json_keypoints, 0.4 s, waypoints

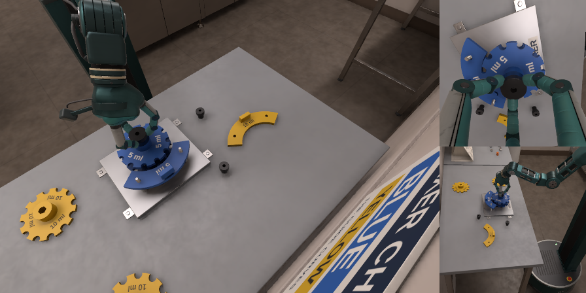R 554 -147 123, 0 1 -100, -68 74 1, 34, tips 0 -24 151, 22 13 151, -23 13 152. Base. Camera 931 -194 575, -42 32 -85, 65 76 -3
{"arm": {"points": [554.5, -147.5, 243.2, 572.4, -166.4, 123.0, 535.9, -126.9, 123.4], "thumb": [0.0, -23.8, 151.3], "index": [22.3, 12.8, 151.2], "middle": [-22.7, 13.1, 151.8]}, "base": [0.0, 0.0, 0.000]}

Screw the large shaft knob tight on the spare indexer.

{"arm": {"points": [555.3, -146.2, 243.6, 551.7, -164.6, 123.5, 558.4, -126.8, 123.7], "thumb": [0.0, -4.4, 141.9], "index": [-3.9, -2.2, 136.0], "middle": [4.5, -2.0, 135.6]}}
